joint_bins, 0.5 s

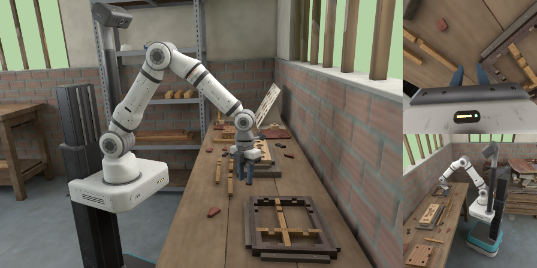R joints -13 30 105 0 45 -58, 567 119 81, 0 0 -100, 95 -32 0, 30. Torso joints 438. Base. Camera 934 -837 554, -48 83 -28, 87 48 -5

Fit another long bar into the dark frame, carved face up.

86 105 169 129 111 99 70 128 128 128 128
